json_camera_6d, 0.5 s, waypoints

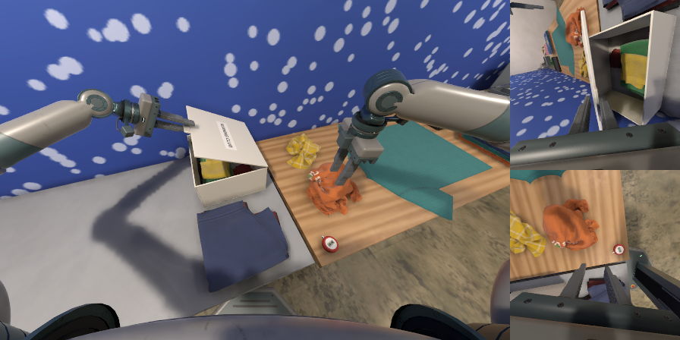R 260 16 535, 0 66 75, 0 75 -66, 44. L -248 -165 644, 70 5 71, -54 68 49, 21. Base. Head 0 49. Camera 692, 0 -66 -75
{"right": {"position": [0.260, 0.016, 0.535], "rotation": [1.000, 0.001, 0.004, 0.002, 0.754, -0.657], "gripper": 0.044}, "left": {"position": [-0.248, -0.165, 0.644], "rotation": [0.461, 0.729, -0.507, -0.540, 0.683, 0.492], "gripper": 0.021}, "base": [0.000, 0.000, 0.000], "head": [0.002, 0.850]}

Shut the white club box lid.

{"right": {"position": [0.260, 0.016, 0.536], "rotation": [1.000, 0.000, 0.003, 0.002, 0.753, -0.658], "gripper": 0.044}, "left": {"position": [-0.281, -0.112, 0.687], "rotation": [0.440, 0.709, -0.552, -0.399, 0.704, 0.587], "gripper": 0.020}, "base": [0.000, 0.000, 0.000], "head": [0.002, 0.849]}
